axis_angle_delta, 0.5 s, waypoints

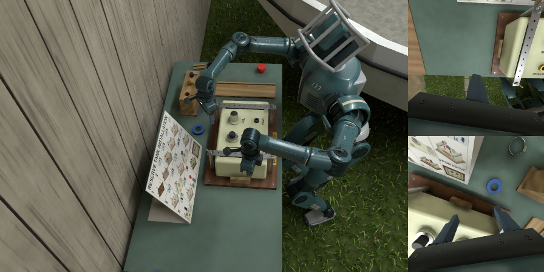R 566 -96 179, 0 0 -100, 26 -97 0, 80. L 490 331 291, 0 0 -100, -51 -86 0, 0. Base. Camera 761 1151 1593, -8 -62 -78, -97 22 -8

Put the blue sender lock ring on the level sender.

right position: 4.3 -7.3 -13.5; rotation: -0.02 -0.01 1.00 10.3
left position: 0.0 0.0 0.0; gripper: 0.0
base: 0.0 0.0 0.0
